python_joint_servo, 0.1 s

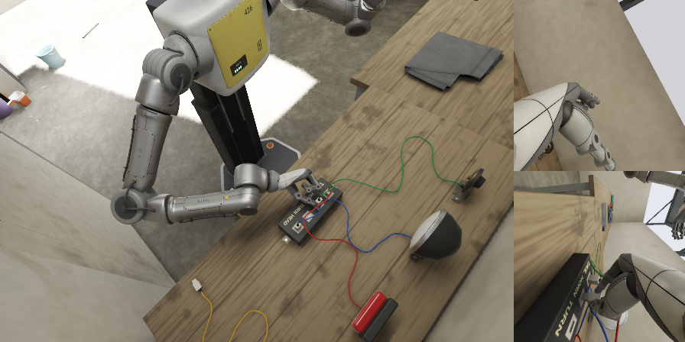R joints 7 59 -27 122 -130 26 124, 521 -200 929, 80 -1 -60, 10 99 11, 6, tips 16 33 134, 17 62 135, 7 49 68, -11 47 60. L joints 26 41 18 135 -140 66 -60, 578 233 1347, 63 -76 16, -78 -62 12, 104, tips 9 10 133, 25 -112 135, 6 -113 135, -11 -113 131. Torso joints 784. Camera 697 -497 1728, -43 29 -86, 77 62 -17
right.servo_j([0.117, 1.026, -0.463, 2.123, -2.277, 0.456, 2.173])
right.gripper.move(0.006)
right.move_thumb(0.016, 0.033, 0.134)
right.move_index(0.017, 0.062, 0.135)
right.move_middle(0.007, 0.049, 0.068)
right.move_ring(-0.011, 0.047, 0.060)
left.servo_j([0.460, 0.722, 0.318, 2.362, -2.435, 1.154, -1.049])
left.gripper.move(0.104)
left.move_thumb(0.009, 0.010, 0.133)
left.move_index(0.025, -0.112, 0.135)
left.move_middle(0.006, -0.113, 0.135)
left.move_ring(-0.011, -0.113, 0.131)
torso.move(0.784)

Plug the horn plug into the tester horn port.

right.servo_j([0.134, 1.020, -0.473, 2.106, -2.271, 0.453, 2.165])
right.gripper.move(0.000)
right.move_thumb(0.020, 0.073, 0.115)
right.move_index(0.025, 0.024, 0.112)
left.servo_j([0.459, 0.722, 0.318, 2.362, -2.436, 1.153, -1.049])
